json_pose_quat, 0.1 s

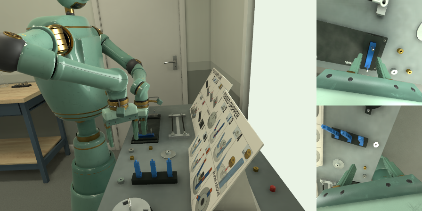R 299 -397 148, 0 0 -100, -87 -49 0, 80. L 336 -123 50, 0 0 -100, 0 -100 0, 40. Base. Camera 478 -1079 508, -6 94 -33, 100 4 -8
{"right": {"position": [0.299, -0.397, 0.148], "rotation": [0.001, 0.863, -0.505, 0.003], "gripper": 0.080}, "left": {"position": [0.336, -0.123, 0.050], "rotation": [0.000, -1.000, 0.001, -0.002], "gripper": 0.040}, "base": [0.000, 0.000, 0.000]}

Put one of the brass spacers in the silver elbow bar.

{"right": {"position": [0.295, -0.349, 0.110], "rotation": [0.001, 0.859, -0.512, 0.003], "gripper": 0.040}, "left": {"position": [0.335, -0.104, 0.088], "rotation": [0.001, -1.000, 0.001, -0.002]}}
